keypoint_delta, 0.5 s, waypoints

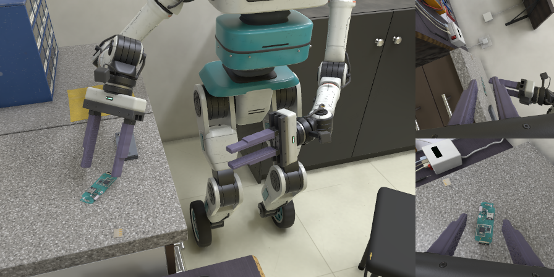R -238 531 621, -23 82 -53, -92 0 40, 70. L 57 527 651, -87 1 -49, -12 -97 19, 30. Camera 581, 0 59 81, 100 1 0

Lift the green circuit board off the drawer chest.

R499502499501499500501500501 L452520477508496488496498506
